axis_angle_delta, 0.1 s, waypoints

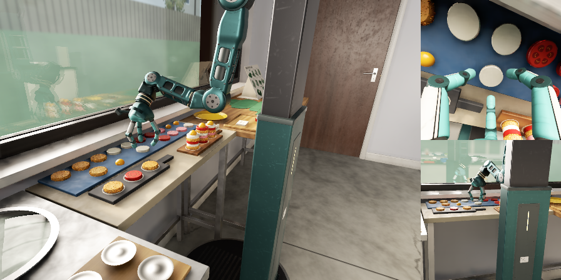R 392 117 47, 0 0 -100, -12 -99 0, 65, tips 0 -41 152, 35 20 152, -35 20 152. Base. Camera -292 851 426, 43 -83 -35, -88 -47 4

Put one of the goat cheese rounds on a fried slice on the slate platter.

position: 0.0 0.0 -1.7; rotation: -0.29 -0.22 -0.93 0.9; gripper: 6.5; thumb: 0.0 0.1 0.0; index: 0.0 0.0 0.0; middle: 0.1 0.0 -0.1
base: 0.0 0.0 0.0
